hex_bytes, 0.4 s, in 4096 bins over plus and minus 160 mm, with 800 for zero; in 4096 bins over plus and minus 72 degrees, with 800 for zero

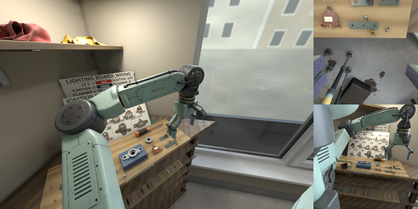R 117 325 368, 0 100 0, 82 0 57, 120. Base. Camera 483, 0 47 88, 100 0 0

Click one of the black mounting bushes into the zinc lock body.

90280F9D28018028C86C5800800800
